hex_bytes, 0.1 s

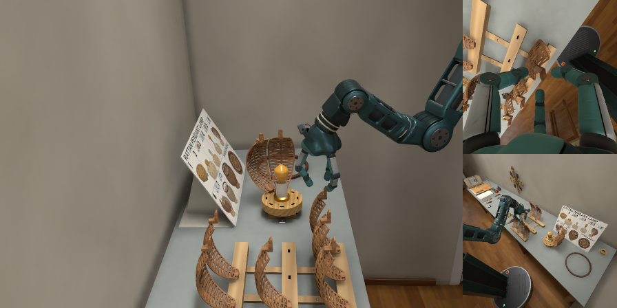R 196 594 1014, 3 100 0, 99 -3 -10, 46, tips 0 -31 152, 27 15 152, -27 16 152. Base. Camera 855, -3 44 90, 100 7 0

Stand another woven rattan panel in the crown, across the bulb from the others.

800800800800800800B04800800800800800800800800800800800800
